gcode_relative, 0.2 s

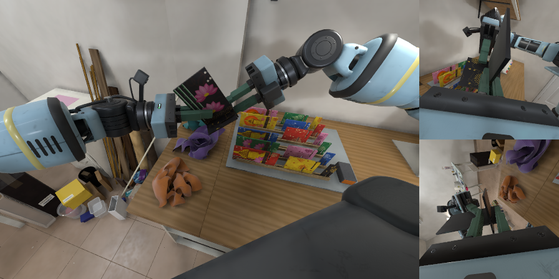R 484 -190 275, 17 81 -55, -12 -54 -83, 26. L 478 -126 277, -21 -98 -4, -98 21 0, 3. Base. Camera 190 -27 507, 64 -23 -73, -34 -94 0

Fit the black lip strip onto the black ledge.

T1 G91 G1 X-8.5 Y-29.4 Z12.6 A-0.7 B0.3 C-0.1 S48.2
T2 G91 G1 X0.0 Y0.0 Z0.0 A0.0 B0.0 C0.0 S0.0
